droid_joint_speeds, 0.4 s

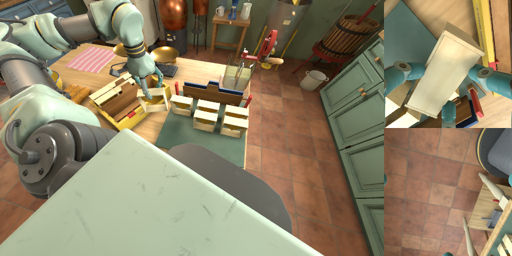R joints 130 87 -96 119 -145 165 52, 290 -460 1138, 0 0 -100, 0 100 0, 142, tips 0 -82 147, 71 41 147, -71 41 147. L joints 113 83 -103 127 -121 118 103, 333 401 1025, 0 -1 -100, -13 99 -1, 54, tips 0 34 146, 33 -19 146, -30 -16 146. Torso joints 382. Base. Head 32 59. Camera 80 36 1401, 43 27 -86, 53 -85 0

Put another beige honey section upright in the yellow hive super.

[0.00, 0.00, 0.00, 0.00, 0.00, 0.00, 0.00, 0.00, 0.000, 0.000, 0.000, 0.000, 0.000, 0.000, 0.000, 0.000, 0.000, 0.02, 0.40, 0.18, -0.25, -0.41, 0.50, -0.27, 0.72, 0.000, 0.000, 0.000, 0.000, 0.000, 0.000, 0.000, 0.000, 0.000, 0.000, 0.000, 0.000, 0.000, 0.00, 0.00]
